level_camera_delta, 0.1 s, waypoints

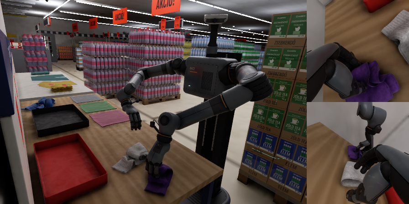R -84 435 933, 16 94 -30, 44 -34 -83, 50, tips 17 13 123, 27 80 125, 6 80 125, -16 80 121. L 33 504 658, 15 97 20, 57 -25 78, 25, tips 17 -25 124, 25 -67 125, 6 -67 125, -14 -66 121. Base. Camera 537, 1 29 96, 100 -4 0

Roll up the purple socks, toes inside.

R500500500499500499501t500500500i500500500m500500500r500500500 L499501498499500501505t500503499i500499500m500498500r500499500 B500500500
